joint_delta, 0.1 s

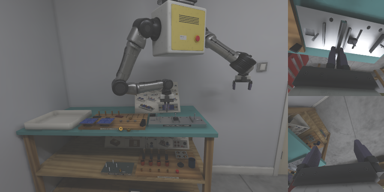R joints -54 0 72 113 51 -90 -11, -119 -560 1038, 1 0 -100, -76 -65 -1, 94. L joints 16 27 -105 124 9 -94 70, 54 59 940, 0 1 -100, -56 -83 0, 8. Torso joints 760. Base. Camera -714 638 1228, 87 -45 -20, -47 -88 -4

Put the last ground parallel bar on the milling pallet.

R500500500500501500500500 L451431477456458473528492 B500500500
